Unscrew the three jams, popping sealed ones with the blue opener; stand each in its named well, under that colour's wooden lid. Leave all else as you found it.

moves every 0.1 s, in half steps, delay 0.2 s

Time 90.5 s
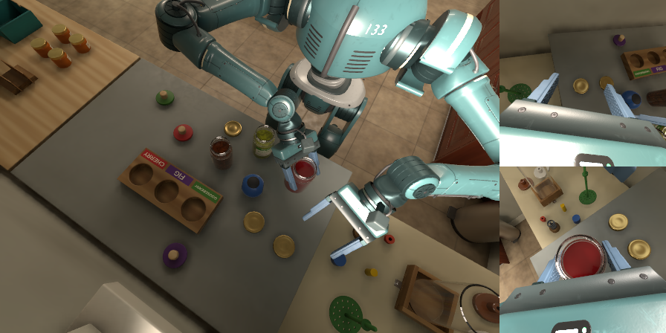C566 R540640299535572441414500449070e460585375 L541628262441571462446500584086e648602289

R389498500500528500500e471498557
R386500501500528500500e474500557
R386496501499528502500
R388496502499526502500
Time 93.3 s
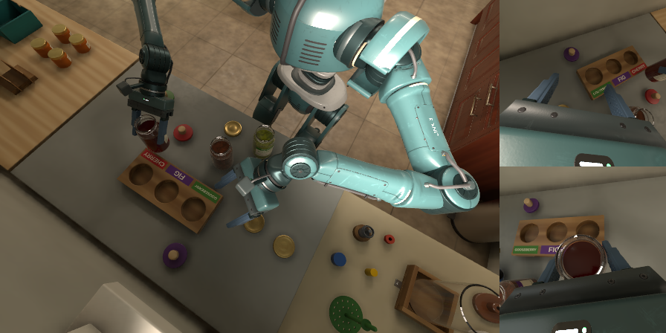C566 R430644333475572435407501536070e430589443 L487629279433571478468500595086e596601280

hold
hold
hold
hold
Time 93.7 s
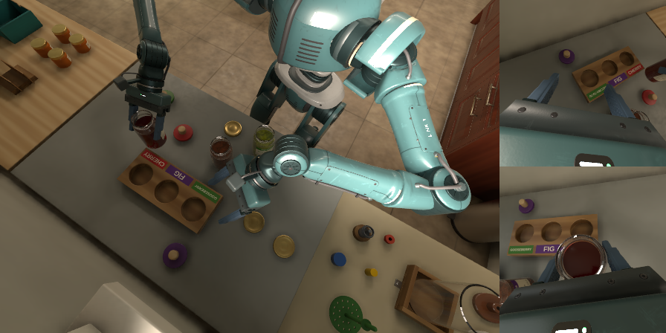C566 R427644337473572435408500538070e430589444 L483628282433571479470500595086e593601280

hold
hold
hold
hold
R495496485
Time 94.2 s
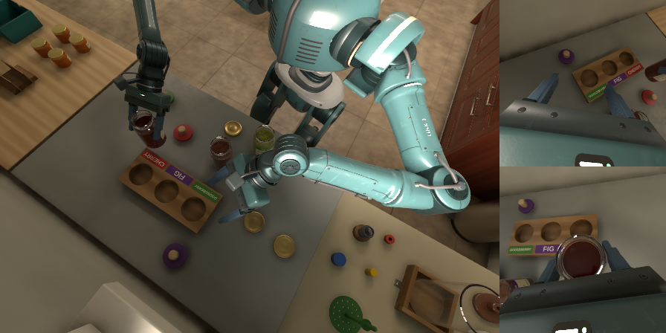C566 R426644337473572435408500538070e430589445 L483628282433571479470500595086e593601280

R488496465
R481496438
R473496419
R469496410e511498409
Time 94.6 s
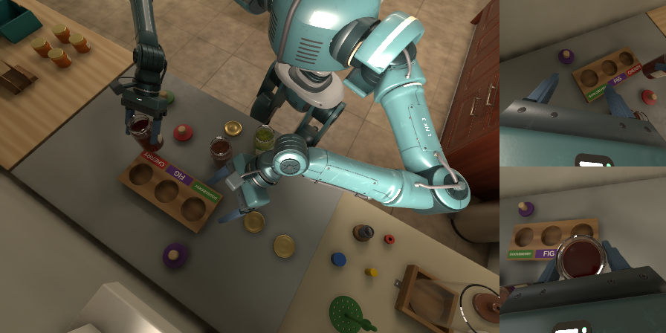C566 R424644332474572436408500538070e430589441 L483628282433571479470500595086e593601280

R468502412e515504414
R477520436e515512435
R490542466
R495546488
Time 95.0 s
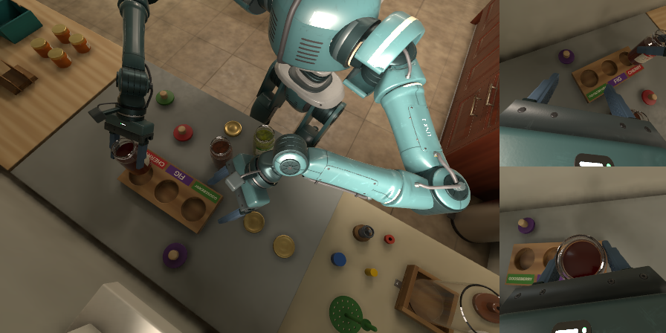C566 R418644314474572435408500538070e432590423 L483628282433571479470500595086e593601280

R499540497
R500526500
R502516501
hold
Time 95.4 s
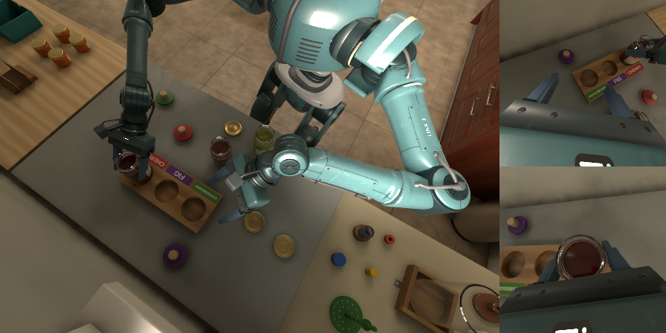C566 R416655309473572435408500539070e434595417 L483629282433571479470500595086e593601280

R501500503
hold
hold
R501502503
R501504503
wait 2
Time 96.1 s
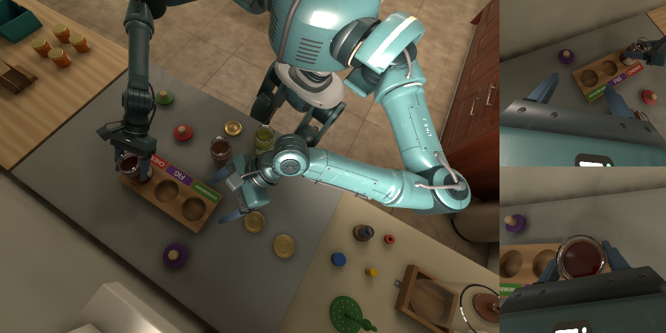C566 R417656309473571435408500538070e434596417 L483628282432571479470500595086e593601280

R500498500
hold
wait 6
R500500500500500500516 L500500500500500500506
hold
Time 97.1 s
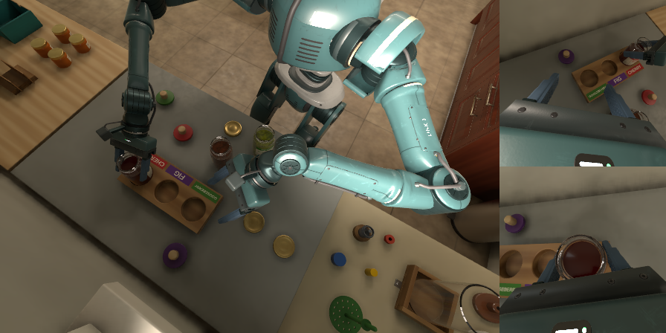C566 R416656309473572436408500539070e434596417 L483628282433571479470500595086e593601280

hold
hold
R501500503 L501500503500502500500
R503496506 L501502510500506500500
